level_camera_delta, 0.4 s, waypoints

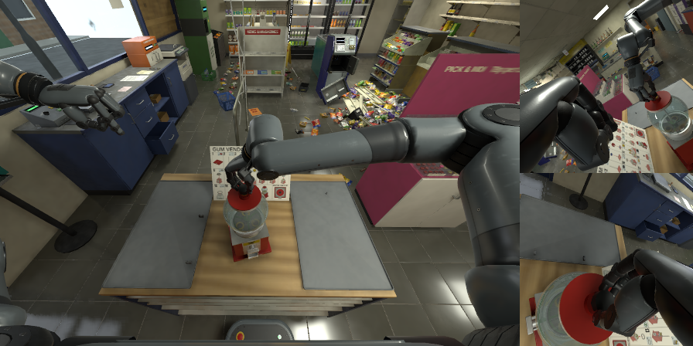R -51 422 345, 16 98 -10, -81 18 56, 26, tips 16 25 123, 25 67 125, 6 68 124, -13 42 57. L -362 241 389, 40 91 9, -89 41 -19, 0, tips 24 -44 81, 23 -47 124, 6 -44 75, -13 -41 67. Base. Head 0 46. Camera 805, 0 72 70, 100 0 0

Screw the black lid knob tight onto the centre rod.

R499500502502595500486t503518495i499491498m500493497r500499501 L500501501t500499499i500500500m500500500r500500501 B500500500
